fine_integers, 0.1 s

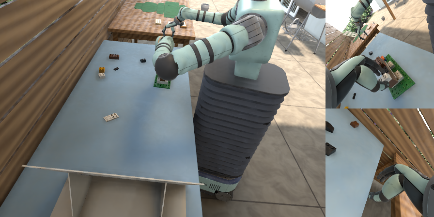R 511 -462 832, 0 0 -100, 100 3 0, 42, tips 13 12 105, 18 66 106, 4 67 105. L 391 40 856, 0 0 -100, -25 97 0, 26, tips 12 -20 104, 18 -58 105, 3 -58 105. Base. Camera 143 1051 1448, 17 -74 -65, -95 -29 9
51127,-46166,83228,21905,22509,70,4195,1277,1192,10452,1760,6636,10553,380,6657,10498,39132,3975,85625,-3953,31145,10,2576,1240,-1986,10418,1779,-5813,10525,294,-5832,10523,0,0,0

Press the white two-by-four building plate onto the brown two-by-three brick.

51122,-46155,83224,21901,22505,59,4240,1318,1144,10449,1760,6649,10555,384,6663,10490,39333,4474,87599,-4024,31138,21,2616,1200,-1995,10410,1774,-5816,10527,298,-5840,10519,-2,1,1
